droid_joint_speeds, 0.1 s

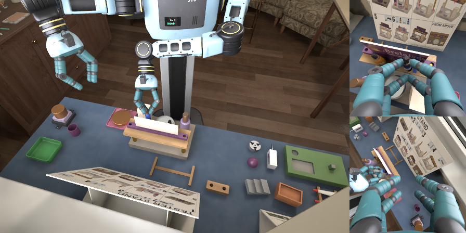R joints 114 74 -90 99 -76 86 -101, 508 -335 403, 36 26 -90, 62 -79 2, 28, tips 19 -22 131, 19 22 131, -19 22 131, -19 -22 131. L joints 82 -14 -98 84 -139 88 5, 458 -174 200, 67 -6 -74, -12 -99 -3, 8, tips 18 10 130, 19 -14 131, -19 -5 130, -19 5 130. Torso joints 755. Base. Camera 982 -117 792, -63 6 -77, 10 100 0

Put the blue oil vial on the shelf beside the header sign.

[0.00, 0.00, 0.00, 0.00, 0.00, 0.00, 0.00, 0.75, 0.000, 0.000, 0.000, 0.000, 0.000, 0.000, 0.000, 0.000, 0.000, 0.000, 0.000, 0.000, -0.07, -0.03, -0.09, -0.09, -0.05, -0.09, 0.03, 1.00, 0.000, 0.000, 0.000, 0.000, 0.000, 0.000, 0.000, 0.000, 0.000, 0.000, 0.000, 0.000, 0.000, 0.000, 0.000, 0.00]
